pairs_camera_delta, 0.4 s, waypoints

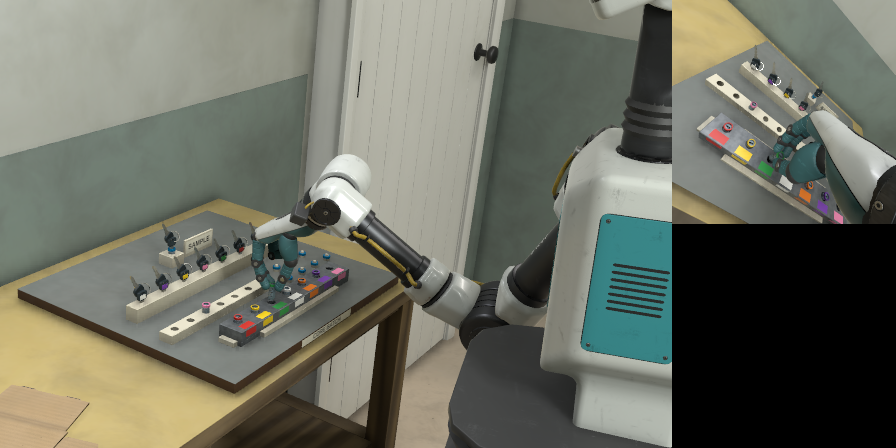R -102 95 1579, -9 92 37, -88 -25 41, 6, tips 15 36 125, 24 56 125, 7 57 126, -10 41 59, -22 41 53. Base. Camera 773, 9 -92 -38

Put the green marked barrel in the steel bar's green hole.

position x=+0 y=+5 z=+3 rotation rx=-0.1 ry=+0.4 rz=+0.0 grip=-6 thumb thumb_x=+1 thumb_y=+6 thumb_z=-3 index index_x=-1 index_y=-4 index_z=-1 middle middle_x=+0 middle_y=-3 middle_z=-1 ring ring_x=+0 ring_y=+0 ring_z=+0 little little_x=+0 little_y=+0 little_z=+0 | base forward=+0 left=+0 turn_left=+0.0
